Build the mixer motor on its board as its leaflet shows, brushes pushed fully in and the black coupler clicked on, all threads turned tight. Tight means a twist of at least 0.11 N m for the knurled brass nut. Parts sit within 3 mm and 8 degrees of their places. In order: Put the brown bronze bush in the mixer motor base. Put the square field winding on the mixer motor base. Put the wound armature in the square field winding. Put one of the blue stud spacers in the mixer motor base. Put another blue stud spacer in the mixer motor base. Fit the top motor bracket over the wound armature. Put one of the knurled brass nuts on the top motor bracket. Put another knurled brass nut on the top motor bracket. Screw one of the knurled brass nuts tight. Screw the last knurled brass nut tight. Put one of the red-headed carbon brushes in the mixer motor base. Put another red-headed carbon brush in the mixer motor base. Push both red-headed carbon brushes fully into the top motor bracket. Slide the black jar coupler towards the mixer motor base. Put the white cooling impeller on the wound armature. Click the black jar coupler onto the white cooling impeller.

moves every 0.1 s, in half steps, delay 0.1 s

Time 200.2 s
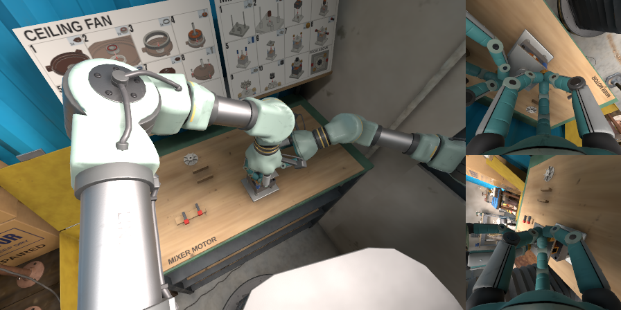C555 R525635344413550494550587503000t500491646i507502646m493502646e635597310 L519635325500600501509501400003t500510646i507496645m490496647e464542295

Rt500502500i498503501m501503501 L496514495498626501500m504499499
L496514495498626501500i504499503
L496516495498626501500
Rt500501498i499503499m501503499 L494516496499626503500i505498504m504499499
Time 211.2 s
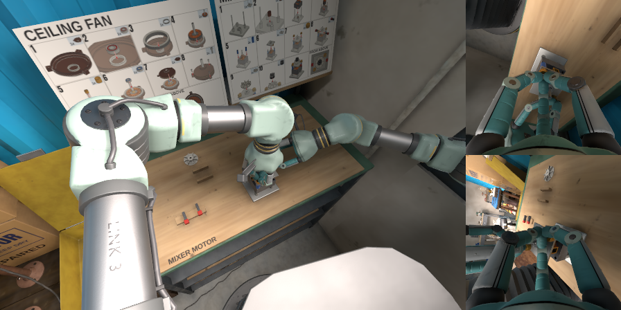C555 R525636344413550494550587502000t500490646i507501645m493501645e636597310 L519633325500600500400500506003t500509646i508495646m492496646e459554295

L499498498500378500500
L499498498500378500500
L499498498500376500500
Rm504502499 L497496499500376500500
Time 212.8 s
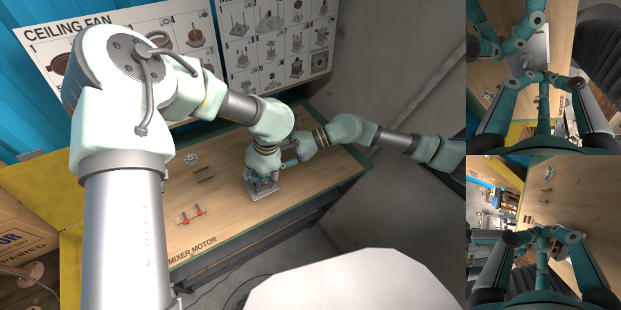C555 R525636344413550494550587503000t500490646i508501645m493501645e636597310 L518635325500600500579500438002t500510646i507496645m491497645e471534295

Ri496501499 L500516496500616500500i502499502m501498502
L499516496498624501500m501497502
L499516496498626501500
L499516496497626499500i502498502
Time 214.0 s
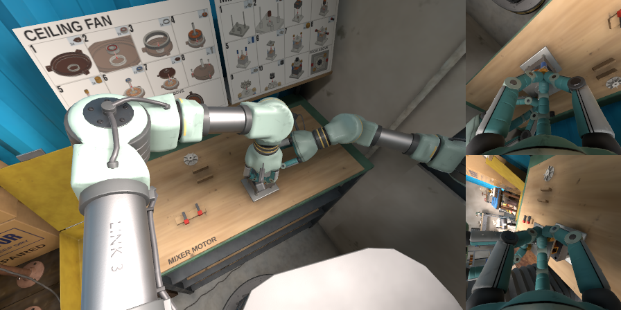C555 R525636344413550494550587502000t500490646i507501645m493501645e635597310 L519635325500600501403501476002t500510647i508496646m493497646e459555295

L496518495499626503500
L496518495499626503500
L496518495498626501500i503497503m498493502
L496518495498626501500
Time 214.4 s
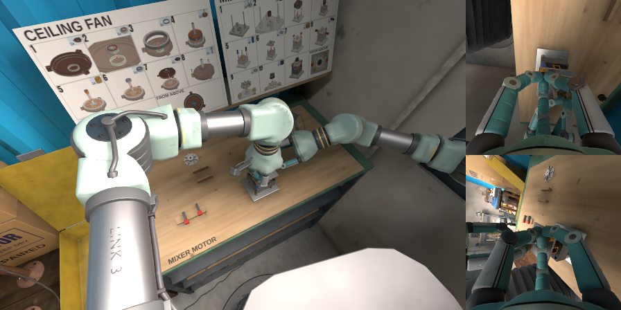C555 R525636344413550494550587502000t500490646i507501645m493501645e635597310 L519635325500600501415500553002t500510647i508495646m493496646e457561294

L496518495500626500500m498493502
L496518495500626500500
L496518495500626500500i504498503
L496518495501626502500
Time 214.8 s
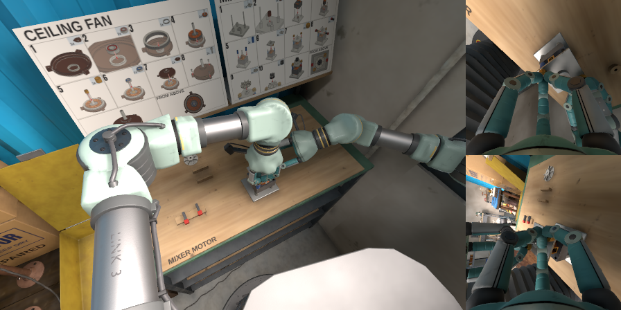C555 R525636344413550494550587502000t500490646i507501645m493501645e635597310 L519635325501600500479500598003t500510647i507495646m492495646e456567293

L496518495501626502500i505498503
L496518495500626500500
L496518495498626501500i505499503
L496518495498626501500i506499503
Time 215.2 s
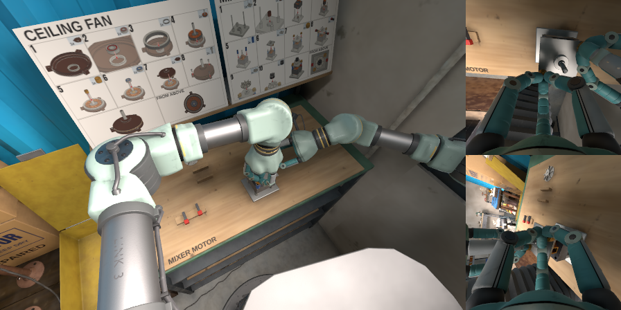C555 R525636344413550494550587502000t500490646i507501645m493501645e635597310 L519635325500600501555499583003t500510647i507494646m492495646e456573293

L497518497498626501500
L497518497500618500500i506499503e507554489
Ri495501499 L495516498500582500500e505546490
Li507500503
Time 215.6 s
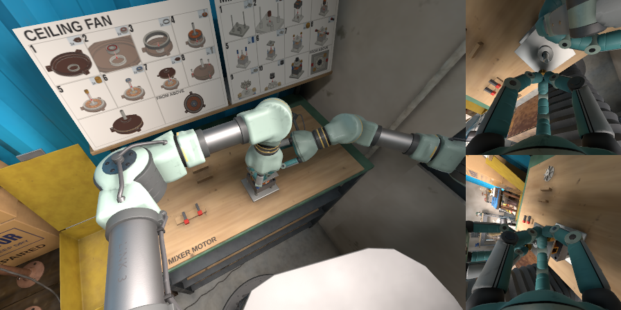C555 R525636344413550494550587503000t500490646i507501645m493501645e635597310 L519635325500600500598500520003t500510647i507494646m492495646e457579292

Lm499495503
Rt500503499
Li508500503
L496510500
L497496499
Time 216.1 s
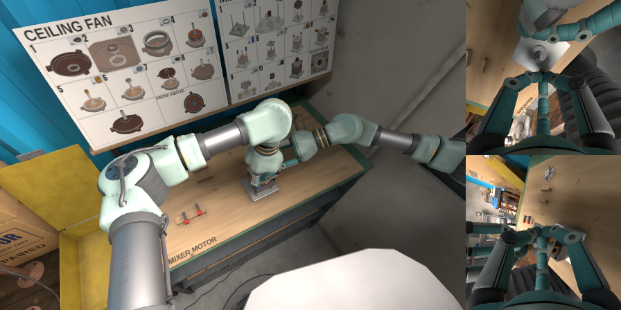C555 R525636344413550494550587503000t500490646i507501646m493501645e635597310 L519635325500600500600500503003t500510647i508495646m492495647e457581291

L497488499500478500500i507500503
L497488499500436500500
L497492497500398500500i498500499m500503499
Ri496501499 L497496497500380500500i495500498m501505498
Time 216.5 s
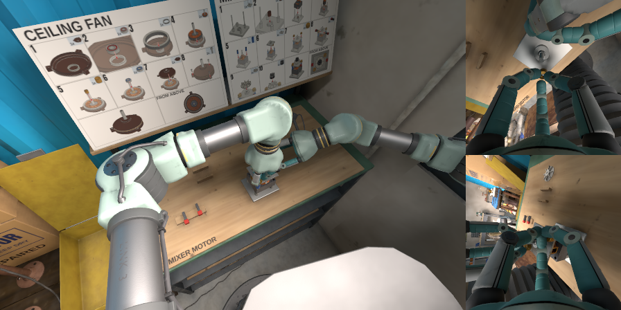C555 R525636344413550494550587502000t500490646i507501645m493501645e636597309 L519634325500600500598500519009t500510647i514495649m491490649e457579292

Rt500503498m504502499 L497496497500402500500i495500498m501504498
L499496498500444500500
hold
Li499500499
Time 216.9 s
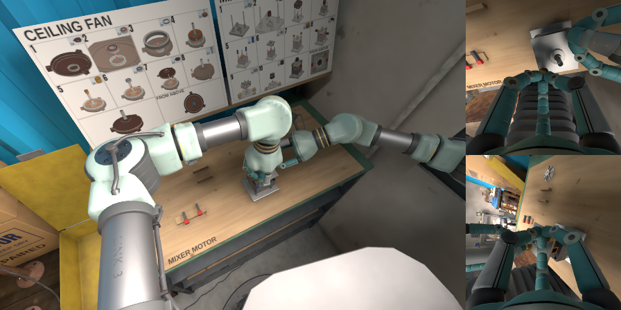C555 R525636344413550494550587502000t500490646i507501646m493501645e636597309 L518633325500600500569500572004t500510647i509495647m492495647e456573293

Rm504501500
R499498498500500500500t500503499 L499498498500500500500
Rm504501499
hold
R499498496
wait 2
L497496497
L497496497502484499500
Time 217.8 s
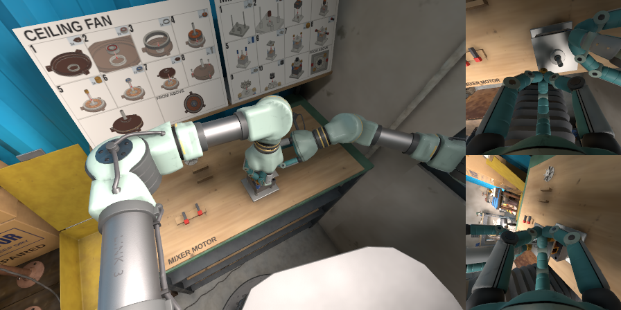C555 R525635344413550494550587502000t500490646i506501646m493502646e636596309 L519633325500600499568500573003t500510647i508495646m492495647e456572293

L497496497502442499500
Rm505500498 L499498496502402499500
L499498498500380500500
L499498498500376500500
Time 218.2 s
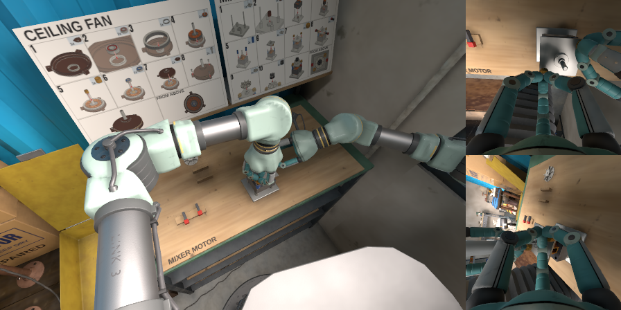C555 R525635344413550494550587502000t500490646i506501646m493502646e636596309 L518633325500600500542500591003t500510647i508495646m492495647e456570293

L499496498500374500500
L499498498500374500500
L499498498500376500500
L499498498500376500500
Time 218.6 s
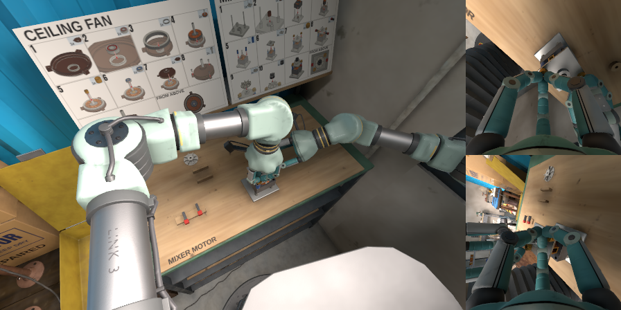C555 R525635344413550494550587502000t500490646i507501646m493502646e636596309 L518633325500600500463500593003t500510647i508495646m492495647e456562294

L499496496500376500500
L499496496500374500500
L499496496500374500500
L499498498500374500500
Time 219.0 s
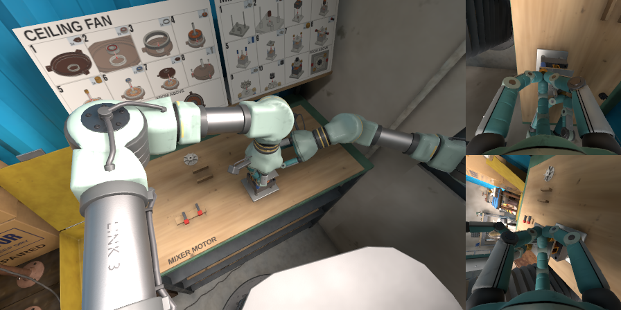C555 R525635344413550494550587502000t500490646i507501646m493502646e636596309 L518633325500600500407500537003t500510647i508495646m492495647e458555294

L499498498500376500500
L499498498500376500500
L499496498500376500500
L499496498500374500500
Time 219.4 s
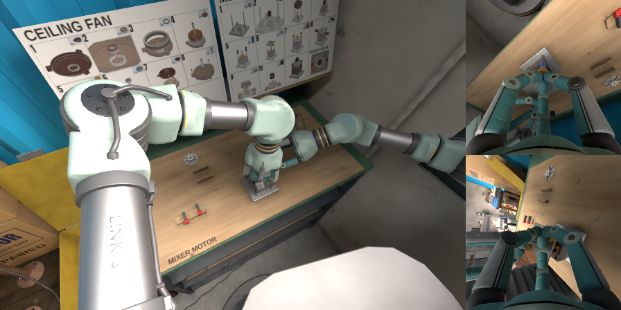C555 R525635344413550494550587502000t500490646i507501646m493502646e636596309 L518633325499600500409499458003t500510647i508495646m492495647e461548295

L499498498502374499500
Rm504500499 L499498496500374500500
Rt500503499 L499498496500376500500
L497496499500376500500
